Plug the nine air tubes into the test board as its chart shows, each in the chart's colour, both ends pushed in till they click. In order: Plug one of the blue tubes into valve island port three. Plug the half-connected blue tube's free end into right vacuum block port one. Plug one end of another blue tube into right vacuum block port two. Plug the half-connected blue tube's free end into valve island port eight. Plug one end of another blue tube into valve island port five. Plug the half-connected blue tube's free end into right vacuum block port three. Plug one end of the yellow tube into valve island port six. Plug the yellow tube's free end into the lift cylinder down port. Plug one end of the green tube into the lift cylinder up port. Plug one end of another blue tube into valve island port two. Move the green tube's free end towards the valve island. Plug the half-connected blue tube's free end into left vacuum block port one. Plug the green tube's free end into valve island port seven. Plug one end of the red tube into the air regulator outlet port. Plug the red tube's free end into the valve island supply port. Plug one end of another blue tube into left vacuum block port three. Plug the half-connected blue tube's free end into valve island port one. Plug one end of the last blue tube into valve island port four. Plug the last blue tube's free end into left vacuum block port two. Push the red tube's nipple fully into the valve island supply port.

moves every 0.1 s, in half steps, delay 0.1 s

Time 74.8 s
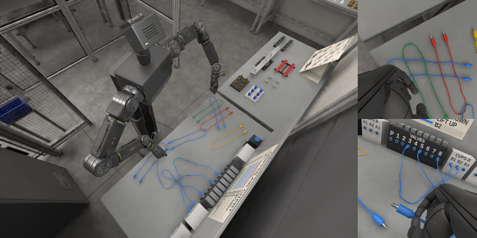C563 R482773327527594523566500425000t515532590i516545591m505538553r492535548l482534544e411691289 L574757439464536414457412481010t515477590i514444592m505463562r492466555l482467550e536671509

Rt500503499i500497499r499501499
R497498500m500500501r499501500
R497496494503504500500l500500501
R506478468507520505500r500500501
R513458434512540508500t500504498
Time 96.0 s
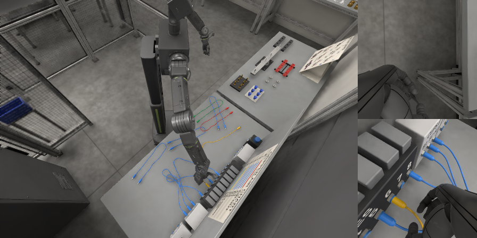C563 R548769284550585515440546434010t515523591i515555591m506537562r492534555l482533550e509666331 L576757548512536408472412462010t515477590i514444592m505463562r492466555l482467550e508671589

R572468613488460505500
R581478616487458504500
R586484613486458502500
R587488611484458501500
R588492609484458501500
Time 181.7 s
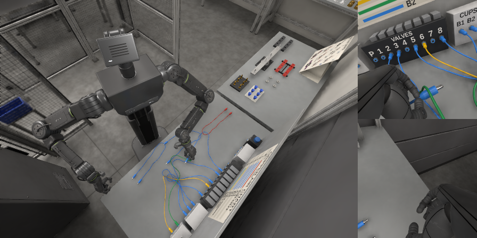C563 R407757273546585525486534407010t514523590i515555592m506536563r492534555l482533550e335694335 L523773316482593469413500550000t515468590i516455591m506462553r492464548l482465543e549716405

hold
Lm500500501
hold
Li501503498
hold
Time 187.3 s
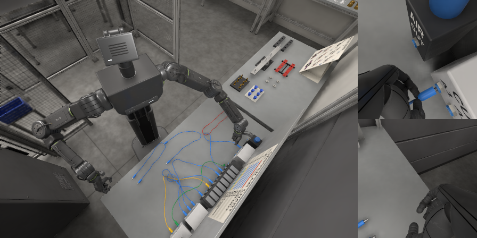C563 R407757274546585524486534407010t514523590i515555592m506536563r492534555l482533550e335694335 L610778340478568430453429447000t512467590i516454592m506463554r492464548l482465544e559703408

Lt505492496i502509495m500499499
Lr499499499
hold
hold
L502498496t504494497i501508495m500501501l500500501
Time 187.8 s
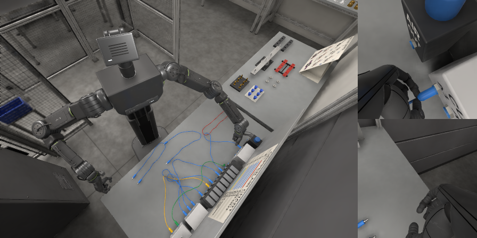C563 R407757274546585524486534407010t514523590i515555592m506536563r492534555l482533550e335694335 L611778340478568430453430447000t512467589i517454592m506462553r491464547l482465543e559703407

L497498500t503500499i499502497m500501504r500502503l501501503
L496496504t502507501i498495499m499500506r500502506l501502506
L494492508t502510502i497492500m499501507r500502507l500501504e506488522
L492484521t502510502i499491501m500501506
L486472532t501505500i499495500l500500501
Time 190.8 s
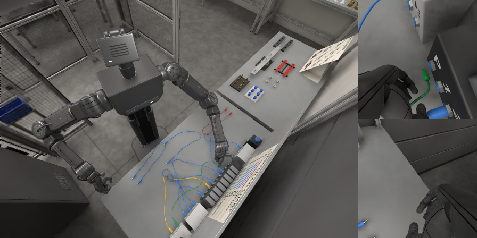C563 R407757273546585525486534407010t514523590i515555592m506536563r492534555l482533550e335694335 L576779305487568428462429440010t514477591i515444591m506464562r491466555l482467550e552711391

hold
Lt500495500i500504501
hold
Li500505500
Li501506500
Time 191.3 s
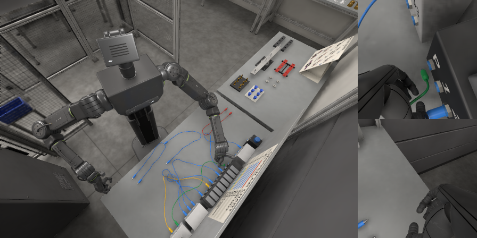C563 R407757273546585525486534407010t514523590i515555592m506536563r492534555l482533550e335694335 L576779304487568428463429440004t514473591i515448592m506464562r491466555l482467550e552711391

Li501506500
Lt500499500i501505500
Lt500497499i500505499
Lt500496499i500504499
Lt500496500i500504499
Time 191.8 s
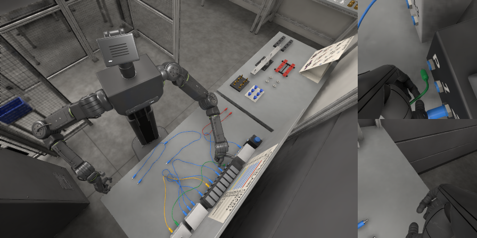C563 R407757273546585525486534407010t514523590i515555592m506536563r492534555l482533550e335694335 L576779304487568428463429440000t514470590i516455592m506464562r491466555l482467550e552711391

Lt500496500i501504499
Lt500496500i501505499
Lt500498499i500502499
Lt501494497i501506496m500500499r500500499l500500499
Lt501491495i502509494m500500497r500500497l500500498
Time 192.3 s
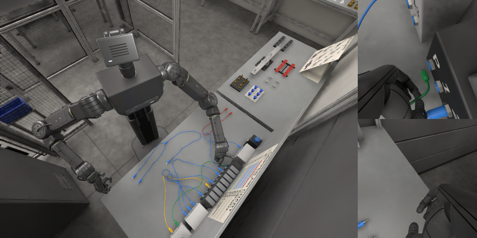C563 R407757273546585525486534407010t514523590i515555592m506536563r492534555l482533550e335694335 L576779304487568428463429440000t514469591i516456593m506464562r491466555l482467550e552711391

L495492507t501490494i502510493
L491480514501502501500m500500497l501500498
L486468523503504503500m500500497r500500498l501499498
L483462526501506504500r500500498
L476456530501506504500m500500497r500500498l500500498
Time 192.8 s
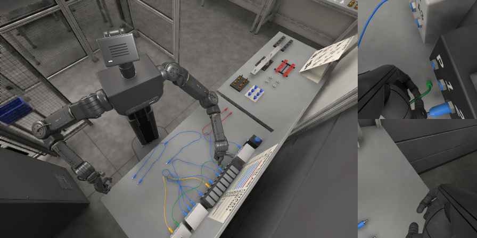C563 R407757273546585525486534407010t514523590i515555592m506536563r492534555l482533550e335694335 L575776306486569429462430440000t515468590i516456592m506464558r491466552l482466547e553710393

L469448531501508504500r500500498l500500498
L463444534501508504500m500500497r500500498
L459442535503510503500r500499498l500500498e522474542
L451452539504512504500m500499498r500499498l500499498e521474541
L444468543503514506500
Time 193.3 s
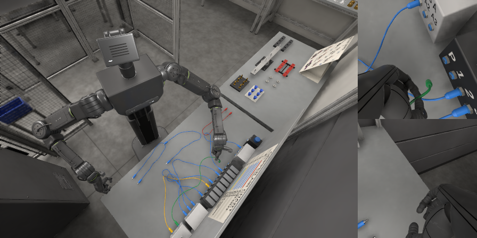C563 R407757273546585525486534407010t514523590i515555592m506536563r492534555l482533550e335694335 L568766313481569430461429441000t515468590i516456592m506464554r492466549l482466544e557707402

L438486545503514506500m500499499r500499499
L434498546504514507500
L430506547504514507500r500499499
L431508549504514507500
L441508540504512504500
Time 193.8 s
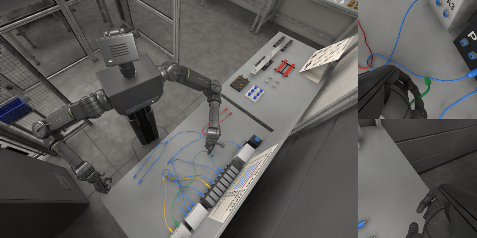C563 R407757273546585525486534407010t514523590i515555592m506536563r492534555l482533550e335694335 L555764322472570434458429443000t515468590i516456592m506462553r492464547l482465543e558704410

L463504528503508503500
hold
L494500505
hold
hold
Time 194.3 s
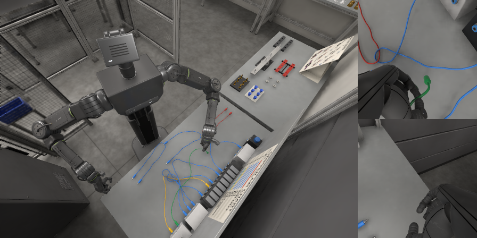C563 R407757273546585525486534407010t514523590i515555592m506536563r492534555l482533550e335694335 L549765326468570436457429444000t515468590i516456592m506462553r492464547l482465543e558704414

hold
hold
hold
L497520506506514500500
L492540510511528501500
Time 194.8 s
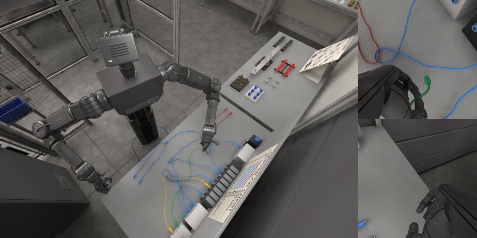C563 R407757273546585525486534407010t514523590i515555592m506536563r492534555l482533550e335694335 L549765326468570437457429444000t515468590i516456592m506462553r492464547l482465543e558704414

L488556511517538501500
L485558511518542500500e498508464
L478552509520540498500e501500456
L471544504521536497500e503496449
L466536501522532494500e501496445
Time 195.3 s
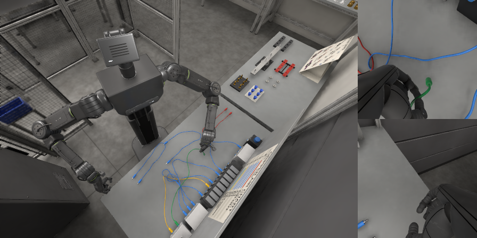C563 R407757273546585525486534407010t514523590i515555592m506536563r492534555l482533550e335694335 L545776328453577456443436449000t515468590i516456592m506462553r492464547l482465543e557706409

L460532498522530494500e499498442
L459528497519526494500e497498440
L458528495516522494500e496496442
L459526494513516491500e494496446
L461524495510512491500e493496447
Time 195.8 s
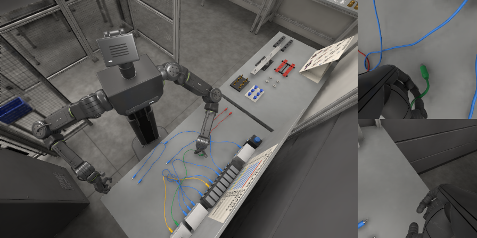C563 R407757273546585525486534407010t514523590i515555592m506536563r492534555l482533550e335694335 L537783328450583476431445453000t515468590i516456592m506462553r492464547l482465543e557705397

L461522495508510490500e491496451
L462520494506508492500t501491496i501509495e490494453
L470514497505506493500t500496498i500503497m500500502r500501501l500500501e493494460
L482510498503504494500t499507500i498491500m500501506r500501505l501501504e497492470
L490504501t499514501i497483500r500503506l501502506e500492482
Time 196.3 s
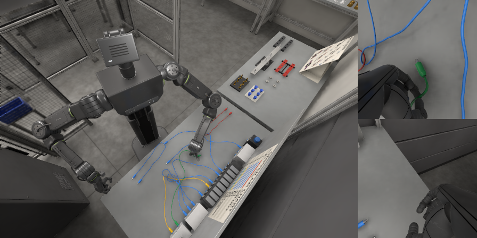C563 R407757273546585525486534407010t514523590i515555592m506536563r492534555l482533550e335694335 L530787327454587483425452455000t515468590i516456591m506463554r492465547l482465543e556704387

L497500503t499516502i498483501r500501506e502488487
Lt500510501m499500505l500501503e503486489
L503498503t500503499r500499503
L504498504m500500503l500500501e506486492
L507496505r500500501l500500501e507486493
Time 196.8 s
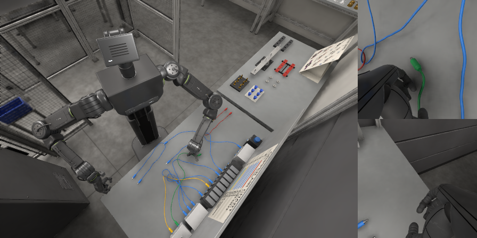C563 R407757273546585525486534407010t514523590i515555592m506536563r492534555l482533550e335694335 L529788327455588484424453455020t514483591i514438592m505464562r492466555l482467549e556702385

L510496508e509486498
L511496509
L512492511
L512486511
L512472511
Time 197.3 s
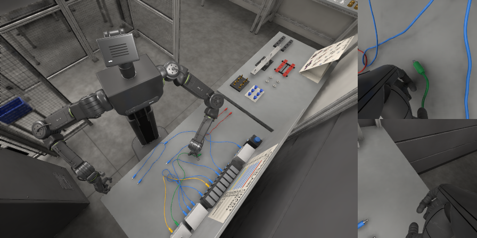C563 R407757273546585525486534407010t514523590i515555592m506536563r492534555l482533550e335694335 L531787328455588484424453455019t514483590i514438592m505464563r492466556l482467550e558700385

L514456509e519468509
L515442511e525454507
L514438509e525446504
L510454508e518460502
Le510476499
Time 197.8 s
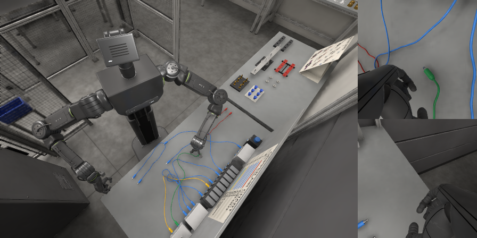C563 R407757273546585525486534407010t514523590i515555592m506536563r492534555l482533550e335694335 L534777329455588483424453455019t514483590i514438592m505464563r492466556l482467550e562693387

L501490504
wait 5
L501500501
hold
hold
hold
R469480507494506503500 L505470517487500506500t501495500i501506499
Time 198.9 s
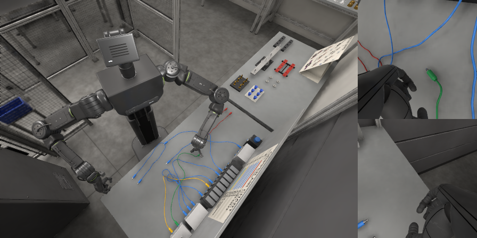C563 R407757273546585525486534407010t514523590i515555592m506536563r492534555l482533550e335694335 L534775330455588484424453455019t514483590i514438592m505464563r492466556l482467550e563690387

R436464510488514505500e489506580 L513442532475502514500
R404462516483520508500e499528625 L523424549464502519500
R386476520481522509500e518550645 L532424560461504522500t500498500i500502500
R377496522480522510500e541564646 L546432566459504523500
R374512519481522512500e558570636 L556444568461504525500t500501500
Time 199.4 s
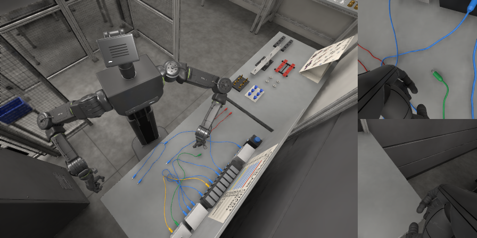C563 R395752274546588514477527406010t514523590i515555592m506536563r492534555l482533550e335698351 L537765335447580471428440465011t515478590i515444591m505464563r492466556l482467550e568684403

R375524516481522512500e562558616 L565456568462504526500t500500499i501503499m500500499r500500499
R375530516482522513500e562548598 L569466570462504526500t500499500i500501500m499500500r499500500
R376538518482524513500e558538579 L573476572462504526500t500498500i500502500r500500499
R379544518482524513500e549528563 L576486572462504526500t500495499i500504499m500500498r500500498l500500498
R382552518482524513500 L576502569462504526500t500499500i500499500m501500500r500500501l501500500
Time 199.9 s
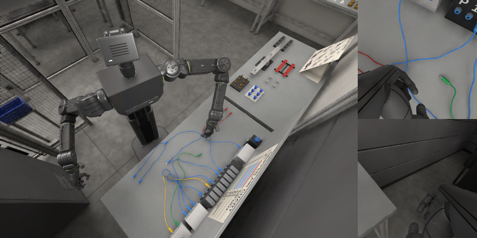C563 R369756277540592495462512408010t514523590i515555592m506536563r492534555l482533550e346708374 L549756349433558454441421486010t514477590i515446591m505464562r491466555l482467550e566673430

R393554516485522513500 L573516563462502524500r500500501l500500501
R423542510488516511500 L555518542471500516500t500502501l500500501
R457526506
hold
L501500501
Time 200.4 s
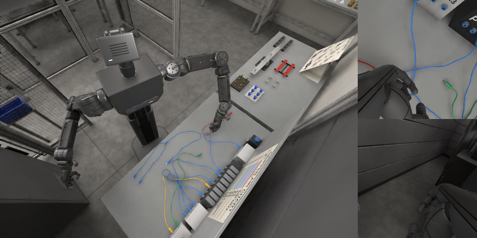C563 R350765279532593482450500414010t514523590i515555592m506536563r492534555l482533550e351711381 L562757359425536444453412505009t514476590i515445591m506464562r492466555l482467550e563671438

R497502500
hold
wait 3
R499500499 L497500497
hold
hold
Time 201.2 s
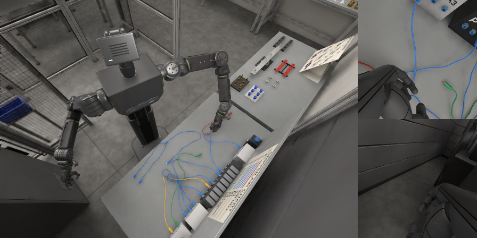C563 R350765279531593481449499414010t514523590i515555592m506536563r492534555l482533550e352711382 L562757360425536444454412506009t514476590i515445591m506464562r492466555l482467550e563671438

hold
hold
L499498501 B500501502
B500505509
R500500500 B501510518
B502516528
